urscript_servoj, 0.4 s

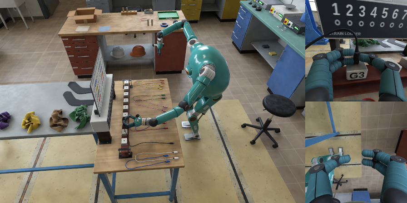R joints 85 111 -71 115 102 -74 116, 396 -446 123, 1 0 -100, 0 -100 0, 24, tips 0 -21 129, 12 20 130, -12 20 130. L joints 57 41 23 44 104 -34 4, 766 523 133, 99 -14 0, -14 -99 -1, 7, tips 0 13 128, 12 -11 129, -12 -11 129. Torso joints 416. Base. Camera 592 1505 1300, -4 -71 -70, -100 7 -1
servoj([1.4852, 1.9341, -1.2479, 2.0148, 1.7810, -1.2996, 2.0255]) # right
rq_move(207) # right
set_thumb([0.000, -0.021, 0.129]) # right
set_index([0.012, 0.020, 0.130]) # right
set_middle([-0.012, 0.020, 0.130]) # right
servoj([0.9906, 0.7129, 0.4016, 0.7680, 1.8213, -0.5999, 0.0739]) # left
rq_move(241) # left
set_thumb([0.000, 0.013, 0.128]) # left
set_index([0.012, -0.011, 0.129]) # left
set_middle([-0.012, -0.011, 0.129]) # left
set_torso([0.416])
set_base([0.000, 0.000, 0.0000])

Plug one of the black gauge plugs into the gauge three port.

servoj([1.4884, 1.9300, -1.2448, 2.0125, 1.7804, -1.3054, 2.0287]) # right
rq_move(208) # right
servoj([1.0098, 0.6985, 0.4315, 0.7015, 1.8438, -0.6241, -0.0066]) # left
rq_move(255) # left
set_thumb([0.000, -0.003, 0.118]) # left
set_index([0.012, 0.003, 0.121]) # left
set_middle([-0.012, 0.004, 0.121]) # left
set_base([0.000, 0.000, -0.0002])
